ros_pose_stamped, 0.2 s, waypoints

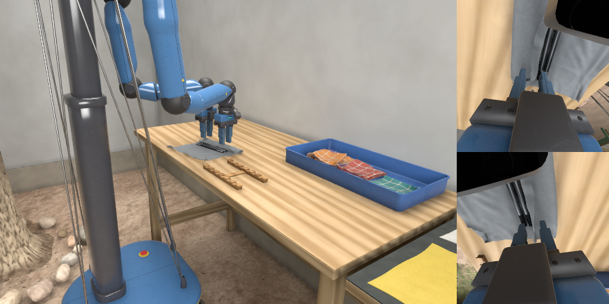R 421 -53 51, 0 2 -100, 98 18 0, 28. L 398 73 51, 0 -1 -100, -97 -24 0, 28. Base. Camera -331 -1233 478, 52 79 -32, 84 -54 1
right_pose: {position: {x: 0.4209, y: -0.0530, z: 0.0511}, orientation: {x: -0.642, y: -0.767, z: -0.006, w: 0.007}}
right_gripper: {position: 0.0283}
left_pose: {position: {x: 0.3977, y: 0.0730, z: 0.0511}, orientation: {x: 0.789, y: -0.615, z: 0.005, w: 0.003}}
left_gripper: {position: 0.0282}
base: {forward: 0.0000, left: 0.0000, turn_left: 0.000}

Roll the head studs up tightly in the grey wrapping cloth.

right_pose: {position: {x: 0.4210, y: -0.0531, z: 0.0435}, orientation: {x: -0.642, y: -0.767, z: -0.005, w: 0.007}}
left_pose: {position: {x: 0.3971, y: 0.0731, z: 0.0441}, orientation: {x: 0.789, y: -0.615, z: 0.005, w: 0.003}}
